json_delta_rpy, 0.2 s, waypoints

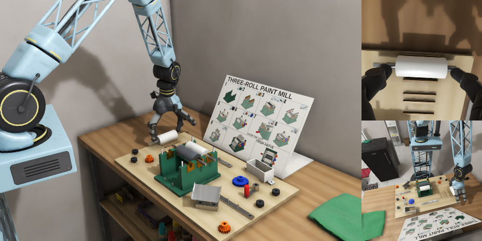R 608 299 65, -3 12 -99, 98 20 0, 104, tips 0 -65 176, 30 125 157, 0 62 178, -30 124 157. Base. Camera 84 -971 720, 39 83 -41, 89 -45 -6

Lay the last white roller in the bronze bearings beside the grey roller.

{"arm": {"position": {"x": -0.4, "y": 0.0, "z": -0.2}, "rotation": {"roll": 0.0, "pitch": -0.1, "yaw": -0.1}, "grip": 0.65, "thumb": {"thumb_x": 0.0, "thumb_y": 4.0, "thumb_z": 0.0}, "index": {"index_x": 0.0, "index_y": -0.1, "index_z": 0.1}, "middle": {"middle_x": 0.0, "middle_y": -3.0, "middle_z": 0.0}, "ring": {"ring_x": 0.0, "ring_y": 0.1, "ring_z": -0.1}}}
